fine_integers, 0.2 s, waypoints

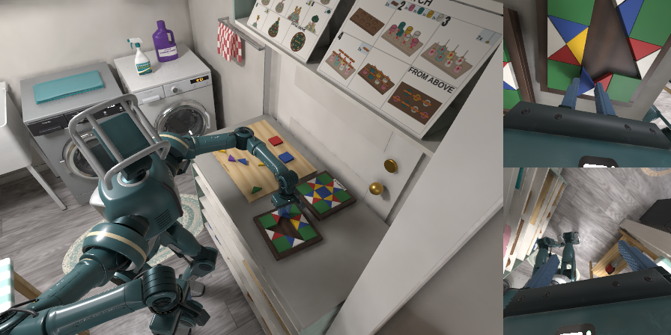R 307 -369 314, 0 0 -100, 0 -100 0, 110. L 522 198 53, 0 1 -100, -81 -59 0, 29. Base. Camera 527 -572 1099, -13 69 -72, 98 19 0
30700,-36948,31358,31400,4,-1,11000,52190,19769,5327,-27949,14158,125,2878,0,0,0

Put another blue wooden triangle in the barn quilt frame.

30705,-36953,31349,31404,10,-2,11000,52287,19798,5027,-28006,14198,49,2687,-8,10,-2
